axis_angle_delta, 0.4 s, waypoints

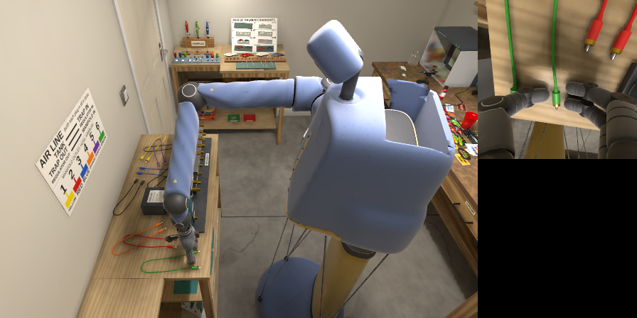R 536 257 855, -6 -3 -100, 42 -91 0, 24, tips 0 -24 160, 15 22 160, -15 22 160. Base. Camera 143 859 2076, 21 -70 -69, -96 -28 0

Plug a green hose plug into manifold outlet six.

position: 0.0 0.0 -0.1; rotation: -0.19 0.17 0.97 0.4; gripper: 2.4; thumb: 0.0 0.0 -0.1; index: 0.0 0.0 0.0; middle: 0.0 0.0 0.0
base: 0.0 0.0 0.0
